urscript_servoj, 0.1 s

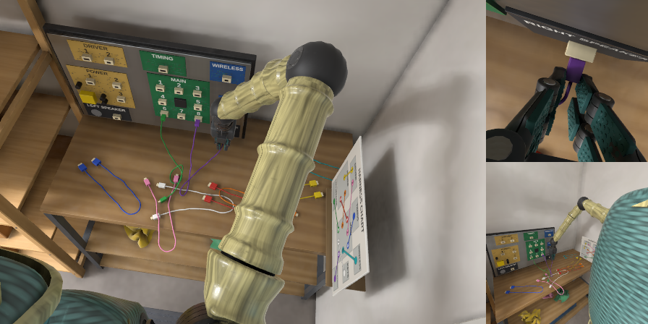R joints 114 33 16 95 -76 -28 65, 772 -384 839, 15 -5 -99, -33 -94 0, 15. Torso joints 761. Camera 33 -214 1954, 49 -17 -85, -21 -98 8
servoj([1.9906, 0.5683, 0.2877, 1.6664, -1.3207, -0.4833, 1.1365])
rq_move(221)
set_torso([0.761])

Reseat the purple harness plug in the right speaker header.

servoj([1.9918, 0.5670, 0.2860, 1.6674, -1.3240, -0.4807, 1.1399])
rq_move(194)
